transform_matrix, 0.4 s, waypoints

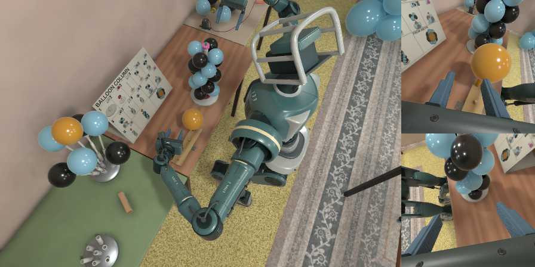R 393 -308 342, 0 60 -80, 100 -1 -1, 91. L 387 232 157, 24 -87 -42, -96 -27 3, 45. Base. Camera 54 639 1144, 21 -41 -89, -89 -46 0
right matrix: 0.014 1.000 -0.003 0.393 0.799 -0.009 0.601 -0.308 0.601 -0.011 -0.799 0.342; gripper: 0.091
left matrix: 0.140 -0.961 0.238 0.387 -0.402 -0.275 -0.874 0.232 0.905 0.027 -0.424 0.157; gripper: 0.045
base: 0.000 0.000 0.000

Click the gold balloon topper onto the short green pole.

right matrix: 0.014 1.000 -0.003 0.394 0.799 -0.009 0.601 -0.308 0.601 -0.011 -0.799 0.342
left matrix: 0.063 -0.985 0.161 0.352 -0.340 -0.173 -0.924 0.159 0.938 0.003 -0.346 0.056
